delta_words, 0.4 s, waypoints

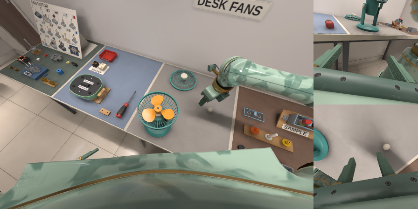R 234 476 287, -6 100 8, 87 2 49, 50. L -262 613 36, 80 7 59, 59 4 -80, 110. Base. Camera 623, 0 87 49, 100 0 0

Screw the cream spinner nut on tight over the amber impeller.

R right 77 down 88 away 22 tipnear 4 cw 5 tipright 3 L right 0 B500500500
